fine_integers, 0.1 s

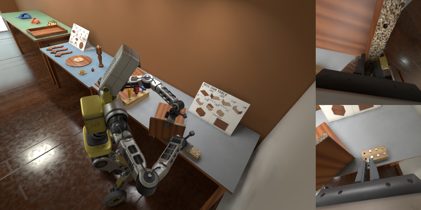R 455 -310 897, 63 24 -74, 39 -92 3, 9. L 397 -114 896, -20 14 -97, -59 -81 1, 18. Base. Camera -48 -776 1780, 35 66 -66, 91 -39 9
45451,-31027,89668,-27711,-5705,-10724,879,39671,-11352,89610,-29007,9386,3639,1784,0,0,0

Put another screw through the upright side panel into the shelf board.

43167,-30712,87947,-25131,-5932,-13305,761,39698,-11309,89720,-28953,9363,3595,0,-27,2,3
